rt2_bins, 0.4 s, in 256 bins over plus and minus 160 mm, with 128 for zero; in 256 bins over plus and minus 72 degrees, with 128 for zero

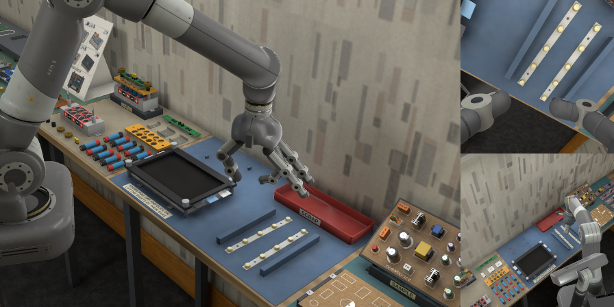R 579 -16 179, 0 0 -100, 84 -54 0, 41, tips 0 -41 167, 30 124 157, 0 23 160, -30 124 157. Base. Camera 222 -1080 899, 23 83 -50, 97 -25 3

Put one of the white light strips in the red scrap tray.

0 123 126 115 128 128 76 214 128 135 126 128 128 128 128 128 128 128 128 128 128 128 128
